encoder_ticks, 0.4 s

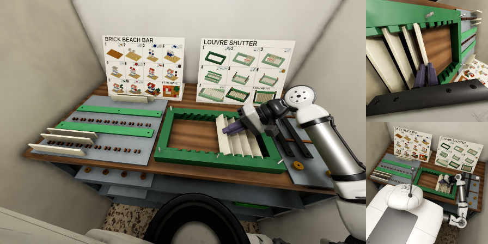R joints 87 82 -68 115 134 -93 31, 581 -77 867, -10 70 -71, -8 70 71, 6. Torso joints 439. Base. Camera 248 18 1232, 68 16 -72, 22 -97 0
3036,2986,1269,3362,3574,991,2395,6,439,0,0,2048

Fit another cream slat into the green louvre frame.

3040,2976,1259,3390,3553,1014,2407,0,439,0,0,2048
